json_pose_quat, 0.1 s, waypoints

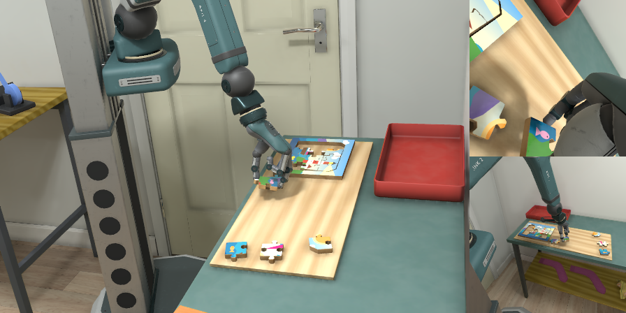R 366 -413 59, -27 -13 -95, 86 -48 -18, 29, tips 15 16 124, 15 77 126, 6 44 69. Camera 304 -1659 699, -1 91 -42, 99 -4 -10
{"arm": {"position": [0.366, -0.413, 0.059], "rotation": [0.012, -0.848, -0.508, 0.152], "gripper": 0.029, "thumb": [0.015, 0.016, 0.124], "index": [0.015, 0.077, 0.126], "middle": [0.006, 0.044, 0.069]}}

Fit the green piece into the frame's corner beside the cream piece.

{"arm": {"position": [0.376, -0.395, 0.070], "rotation": [0.053, -0.730, -0.643, 0.226], "gripper": 0.015, "thumb": [0.015, 0.019, 0.125], "index": [0.015, 0.073, 0.125], "middle": [0.006, 0.044, 0.070]}}
